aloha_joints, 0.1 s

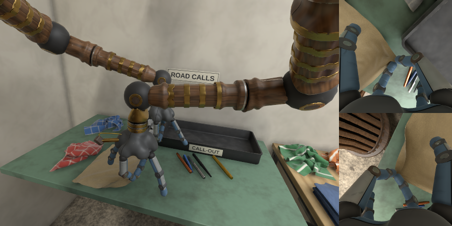R joints 32 60 -120 124 48 -82 116, 377 14 73, 1 6 -100, 97 -25 -1, 0, tips 0 -10 176, 115 0 177, 0 8 174, -116 0 177. L joints 24 70 -108 90 69 -73 -107, 637 14 74, 0 0 -100, 100 1 0, 0, tips 0 11 176, 116 0 177, -1 -9 175, -127 0 173. Torso joints 479. Base. Camera -42 -196 485, 90 22 -36, 26 -96 6
[0.418, 1.227, -1.885, 1.571, 1.208, -1.275, -1.870, 0.00, 0.000, 0.011, 0.176, 0.116, 0.000, 0.177, -0.001, -0.009, 0.175, -0.127, 0.000, 0.173, 0.558, 1.054, -2.088, 2.160, 0.837, -1.427, 2.030, 0.00, 0.000, -0.010, 0.176, 0.115, 0.000, 0.177, 0.000, 0.008, 0.174, -0.116, 0.000, 0.177, 0.479, 0.000, 0.000, 0.000]

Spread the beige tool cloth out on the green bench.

[0.374, 1.215, -1.890, 1.531, 1.204, -1.254, -1.859, 0.00, 0.000, 0.008, 0.174, 0.116, 0.000, 0.177, 0.000, -0.002, 0.170, -0.130, 0.000, 0.171, 0.583, 1.068, -2.126, 2.153, 0.833, -1.407, 2.019, 0.00, 0.000, -0.006, 0.173, 0.115, 0.000, 0.177, 0.000, 0.003, 0.171, -0.116, 0.000, 0.177, 0.478, 0.000, 0.000, 0.000]
